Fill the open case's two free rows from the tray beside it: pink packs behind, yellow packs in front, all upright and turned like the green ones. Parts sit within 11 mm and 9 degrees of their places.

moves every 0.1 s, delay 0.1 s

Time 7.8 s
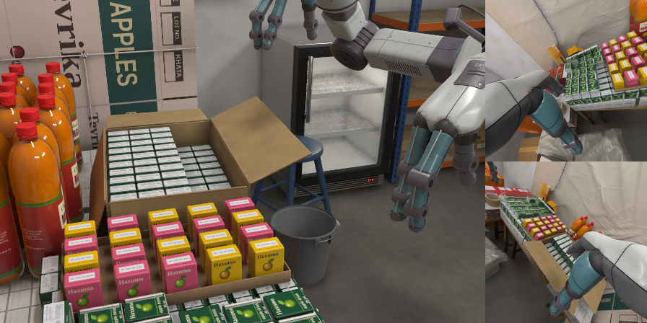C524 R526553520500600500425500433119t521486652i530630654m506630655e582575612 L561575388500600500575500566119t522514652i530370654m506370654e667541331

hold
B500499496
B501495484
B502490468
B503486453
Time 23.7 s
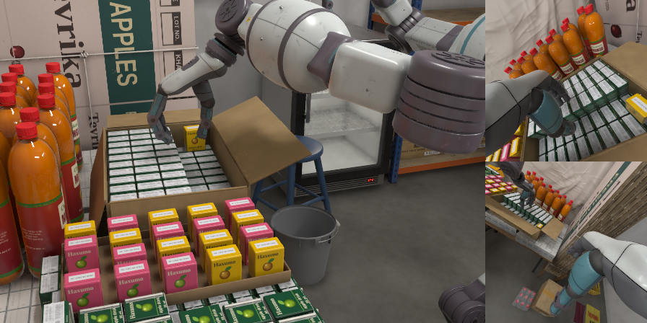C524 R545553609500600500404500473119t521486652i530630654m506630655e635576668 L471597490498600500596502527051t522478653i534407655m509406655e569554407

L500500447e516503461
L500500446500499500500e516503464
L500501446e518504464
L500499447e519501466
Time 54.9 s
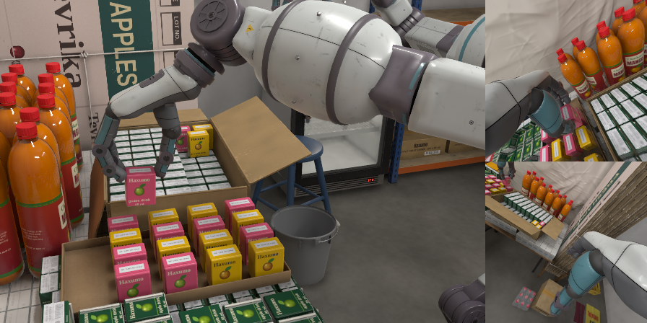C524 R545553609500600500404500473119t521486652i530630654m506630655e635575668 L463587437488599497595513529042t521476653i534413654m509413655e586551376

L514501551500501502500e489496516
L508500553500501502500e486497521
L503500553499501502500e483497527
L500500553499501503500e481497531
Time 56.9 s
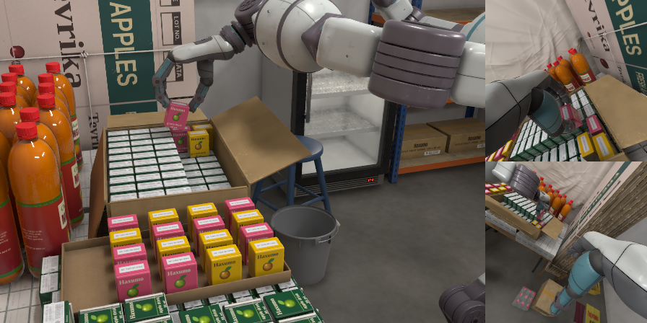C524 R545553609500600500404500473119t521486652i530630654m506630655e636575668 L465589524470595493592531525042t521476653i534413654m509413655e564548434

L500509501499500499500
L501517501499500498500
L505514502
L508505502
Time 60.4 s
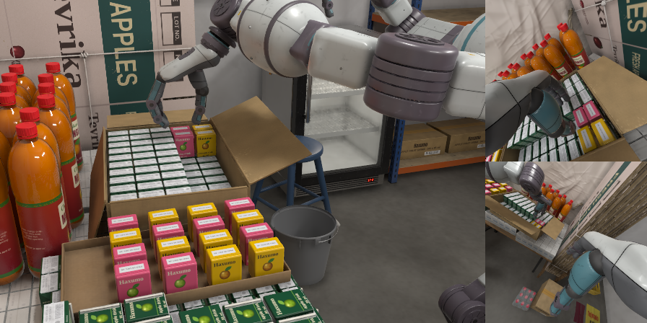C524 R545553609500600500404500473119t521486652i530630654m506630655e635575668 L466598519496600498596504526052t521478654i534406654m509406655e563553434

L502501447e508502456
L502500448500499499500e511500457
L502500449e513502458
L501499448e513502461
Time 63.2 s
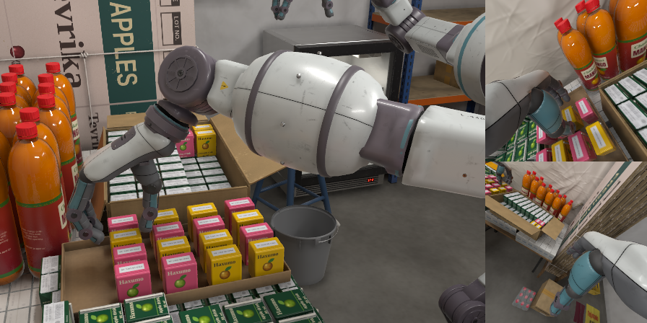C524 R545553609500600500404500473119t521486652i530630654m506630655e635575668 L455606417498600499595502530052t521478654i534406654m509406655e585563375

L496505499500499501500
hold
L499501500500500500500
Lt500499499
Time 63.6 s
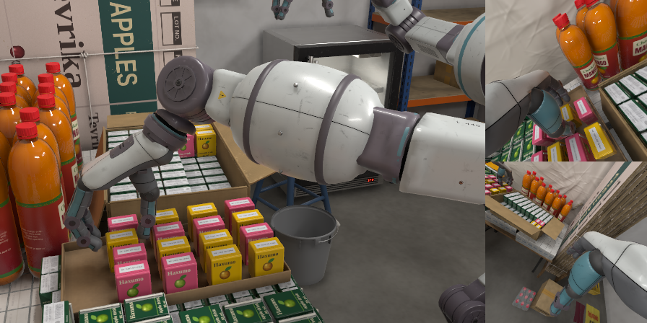C524 R545553609500600500404500473119t521486652i530630654m506630655e635575668 L454609417497600499595503531052t521479654i534406654m509406655e585564376

hold
Lt500499500i500503500m500504500
Li500505500m500506499
hold
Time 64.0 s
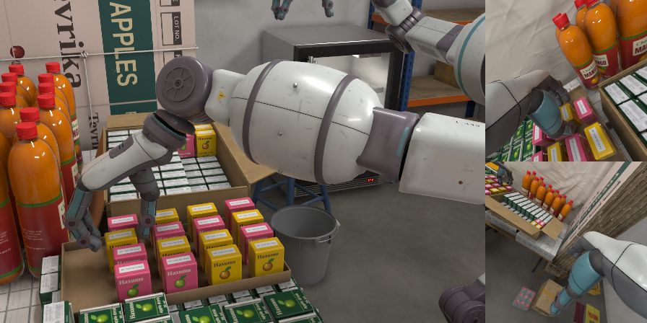C524 R545553609500600500404500473119t521486652i530630654m506630655e635575668 L454609417497600499595503531050t521478653i534408654m509408655e585564376

Li500505500m500505500
Li500505500m500504500
Li500505500m500504500
Lt500497500i499500500m501500500
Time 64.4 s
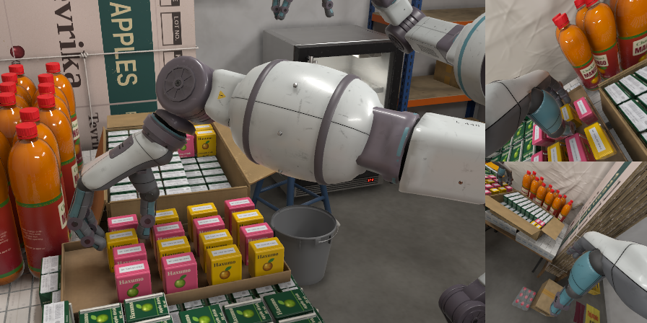C524 R545553609500600500404500473119t521486652i530630654m506630655e635575668 L454609417497600499595503531045t521479653i534414655m509414654e585564376

Lt501492499i500500499m500501499
Lt501489498i500502499m500502499
Lt501489498i500504499m499504498
Li499506500m500506499
Li499506499
Lt500491499m500505499
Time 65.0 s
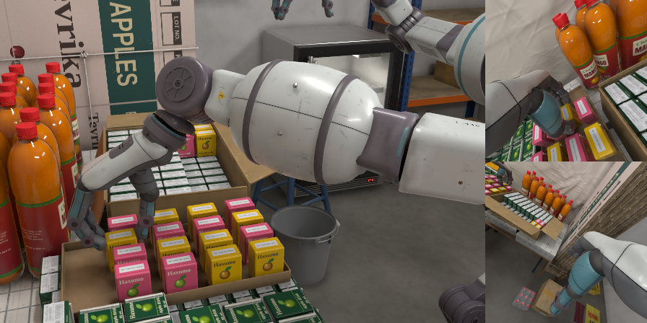C524 R545553609500600500404500473119t521486652i530630654m506630655e635575668 L454609417497600499595503531042t522476653i534413655m509414654e585564376

hold
hold
L500490500e501493500
L500479500e499487502
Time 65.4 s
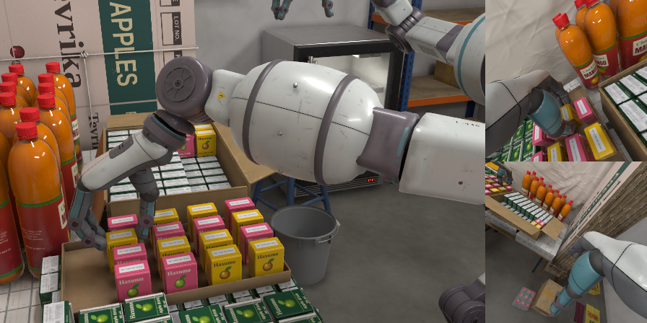C524 R545553609500600500404500473119t521486652i530630654m506630655e635575668 L454608417497600500595503531042t521477653i533414654m509414654e585563376

L500467500e501483502
L502462502e499481504
L508461510e501481502
L516468521e504483499
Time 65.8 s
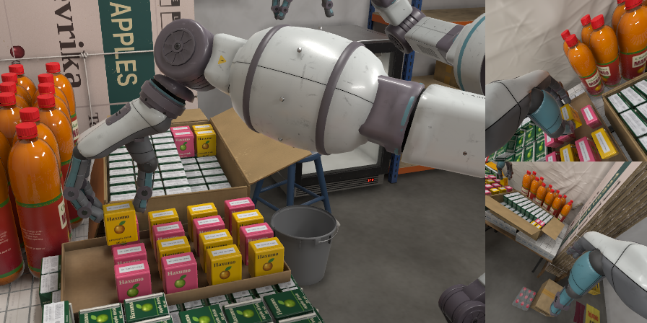C524 R545553609500600500404500473119t521486652i530630654m506630655e635575668 L454594418497600500595503531042t521477653i533414654m509414654e585558377

L523482533500501500500
L526493543
L523500549
L517501552500501499500e491493514
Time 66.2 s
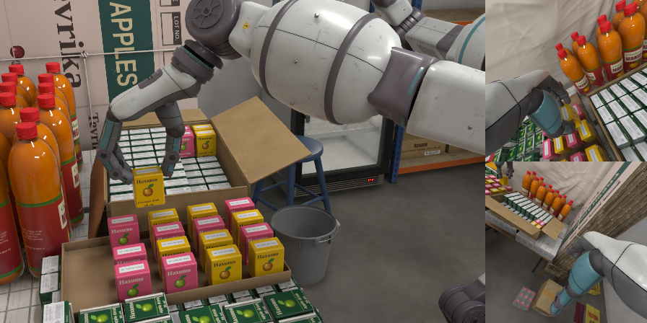C524 R545553609500600500404500473119t521486652i530630654m506630655e635576668 L465587436496600500595504530042t521477653i533414654m509414654e585553377

L512501554
L510500554
L507501555500501499500e483496527
L505500555e483494530
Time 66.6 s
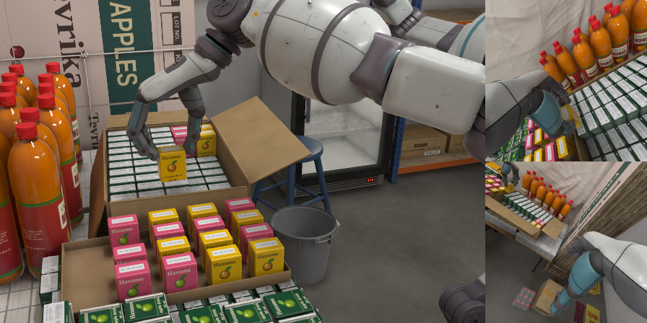C524 R545553609500600500404500473119t521486652i530630654m506630655e635575668 L470588459497600499596503529042t521477653i533414654m509414654e579550387

L505500555500501500500e483496532
L505499555500501500500e484495534
L505500555500501500500e485495535
L505499555e485495538
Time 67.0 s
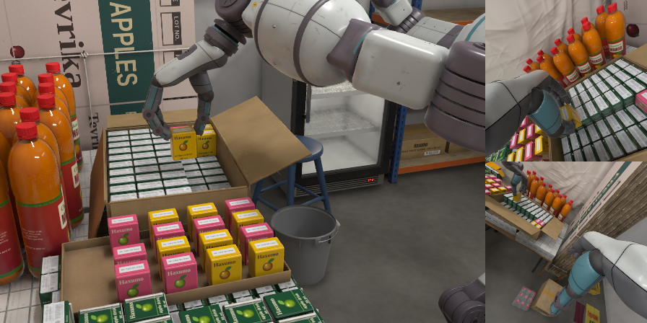C524 R545553609500600500404500473119t521486652i530630654m506630655e635575668 L472588480497600499596503528042t521477653i533414654m509414654e574549398

L505500554500501500500e486498538
L505501554e487498540
L504501551e489498539
L504503546500501501500e490499537
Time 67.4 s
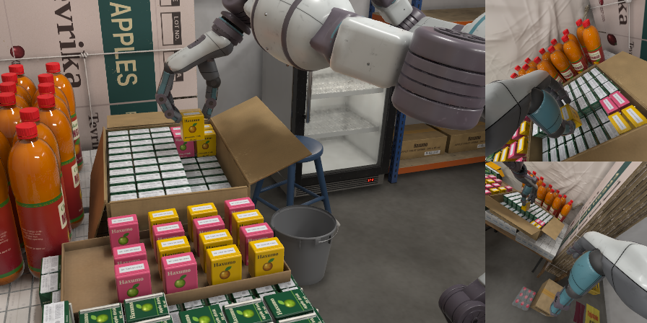C524 R545553609500600500404500473119t521486652i530630654m506630655e635575668 L474588504497600499596503527042t521477653i533414654m509414654e568547415

L503505536e494502526
L503508524e496504517
L501506511e498501509
L500502503e499501503
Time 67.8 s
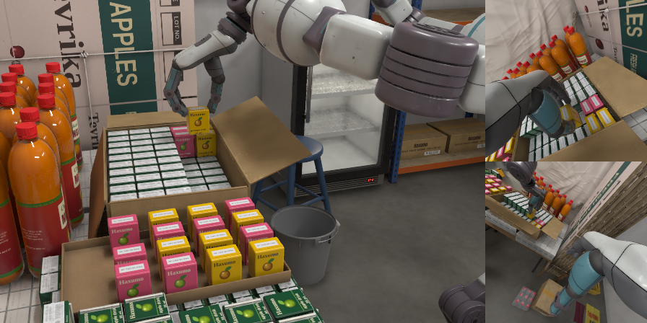C524 R545553609500600500404500473119t521486652i530630654m506630655e635575668 L475591518497600499597503526042t521477653i533414654m509414654e565548427

hold
Li500504500
L500501500
L501512499500501499500
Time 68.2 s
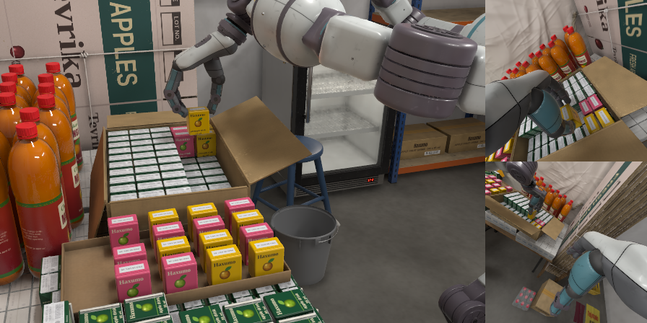C524 R545553609500600500404500473119t521486652i530630654m506630655e635575668 L475591518496600500597504526042t521476653i534414655m509414654e565548428

L502523499
L501528499500501499500e499514495
L500525500e499512497
L499519502e499507501
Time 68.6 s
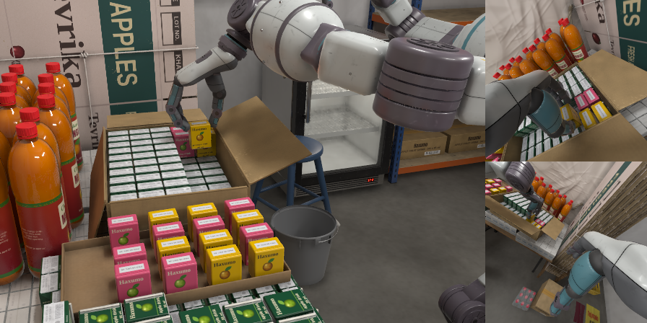C524 R545553609500600500404500473119t521486652i530630654m506630655e635576668 L476602518498600499597502525042t521476653i534414655m509414654e564554426

L499512505e499504504
L499505505e499504504
Le499502503
hold
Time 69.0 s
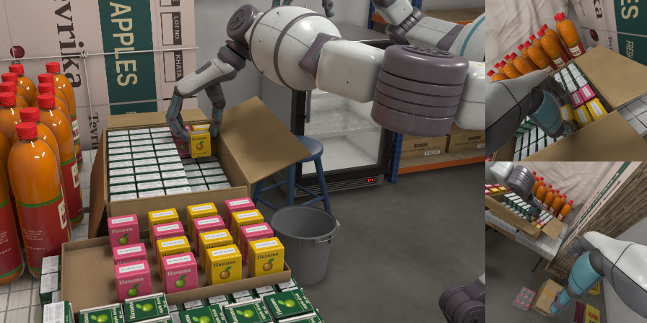C524 R545553609500600500404500473119t521486652i530630654m506630655e636575668 L475605519498600499597502525042t521476653i534414655m509414654e564556428

hold
Lt501493499i500503499m500503499
Lt500498500i500501500m500501500
Lt500501500i500499500m500499500
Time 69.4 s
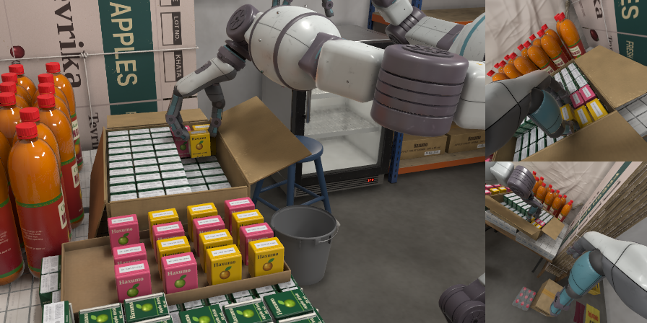C524 R545553609500600500404500473119t521486652i530630654m506630655e636575668 L475605519498600499597502525042t521477653i534414655m509414654e564555428

hold
Li500499500m500499500
Lt500501500i500499500m500499500
Lt500503500i500496500m500497500
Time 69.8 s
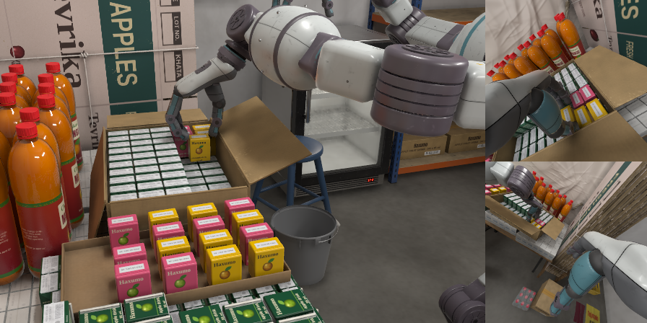C524 R545553609500600500404500473119t521486652i530630654m506630655e636575668 L475605519498600499597502525045t521478653i534413655m509412655e564555428

Li500494500m500496500
Lt500502500i500494500
hold
hold
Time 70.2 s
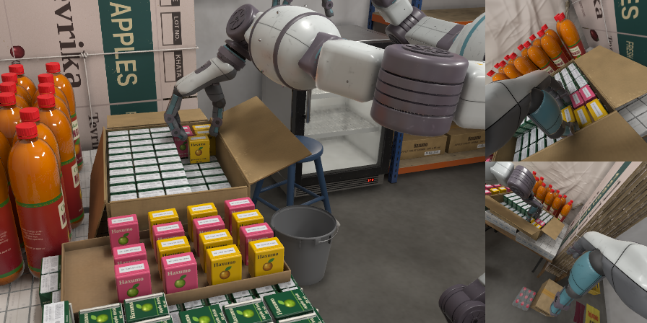C524 R545553609500600500404500473119t521486652i530630654m506630655e636575668 L475605519498600499597502525052t521480653i534407655m509409655e564555428

Lt500502500
L500499500
L500493500
L500487498i500501500
L499484489t500499500i500499500m500498500
L497484476t501497500
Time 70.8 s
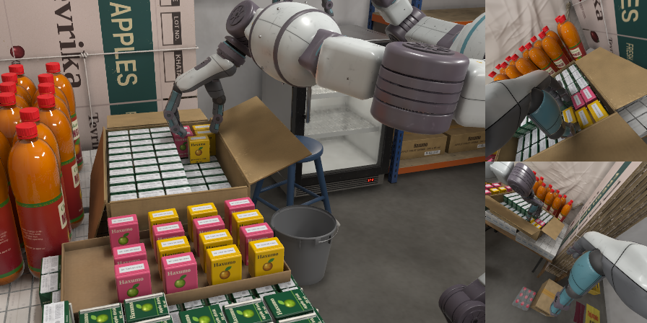C524 R545553609500600500404500473119t521486652i530630654m506630655e636575668 L475601518498600499597502525054t521481653i534406655m509408655e564553427

L495489461500499500500i500499500m500498500e507495471
L494495450e510498462
L493499446500499500500t500499500i500501500e512501459
L493499447e512503462
